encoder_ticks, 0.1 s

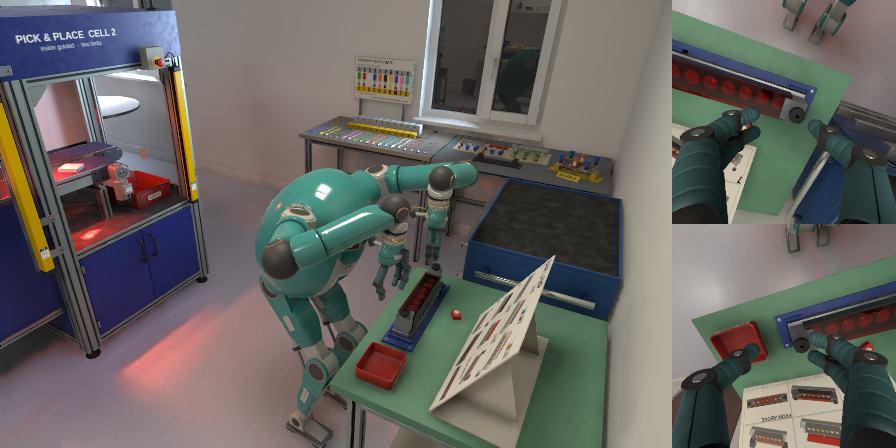R joints 114 86 -56 114 -68 106 156, 434 -260 168, 1 1 -100, 11 99 1, 53, tips 0 -36 146, 12 34 146, -12 34 146. L joints 127 42 -62 98 -73 104 -159, 432 -2 165, 0 0 -100, -38 93 0, 53, tips 0 35 145, 12 -34 146, -12 -34 146. Torso joints 382. Base. Camera 901 -1146 874, -52 72 -46, 80 60 1
3342,3025,1410,3342,1277,3251,3820,53,0,-36,146,12,34,146,-12,34,146,3488,2527,1340,3169,1218,3236,233,53,0,35,145,12,-34,146,-12,-34,146,382,0,0,2048

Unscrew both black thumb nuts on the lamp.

3342,3025,1410,3343,1276,3251,3821,53,0,-35,145,12,35,146,-12,35,146,3488,2527,1340,3169,1218,3236,234,53,0,35,145,12,-35,146,-12,-34,146,382,4,-15,2084
